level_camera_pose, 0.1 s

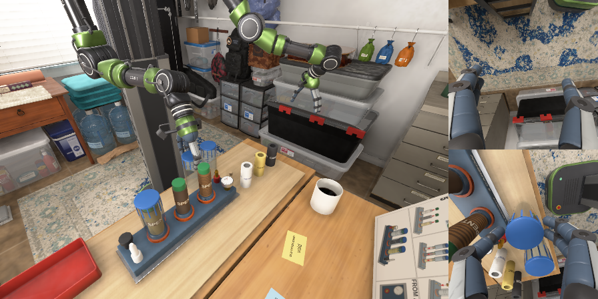R -112 414 521, 0 100 1, -51 0 86, 62, tips 0 -40 145, 12 40 147, -12 40 146. L 388 413 941, 0 100 0, -55 0 84, 126, tips 0 75 145, 12 -74 147, -12 -74 147. Base. Camera 1383, 0 59 81, 100 1 0
R472603380500600501449500586062t500500500i500500500m500500500 L597603485500600500445500584126t500500500i500500500m500500500 B500500500

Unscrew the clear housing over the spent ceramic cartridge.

R472603380500600500449500586068t500496500i500503500m500503500
